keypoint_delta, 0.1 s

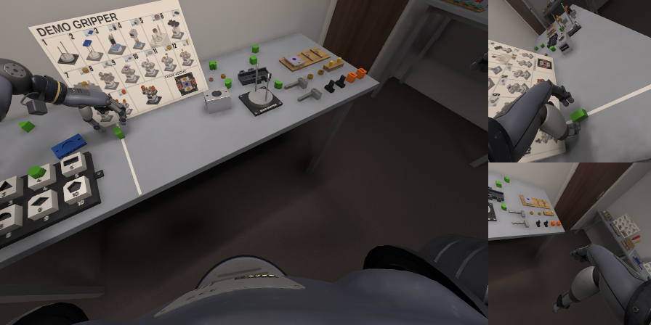R 410 198 287, 0 100 0, 36 0 93, 96, tips 15 -12 123, 21 106 124, 4 106 125, -13 107 122, -28 104 102. L -417 449 438, 0 100 -1, -80 0 -60, 43, tips 15 -18 124, 23 -76 125, 6 -76 126, -10 -40 66, -22 -40 59. Base. Camera 505, 0 84 55, 100 0 0

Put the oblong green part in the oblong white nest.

R500500500500500499500500499t500500500 L501501500496500498503499504t500500500i500500500m500500500r500500500l500500500 B500500500
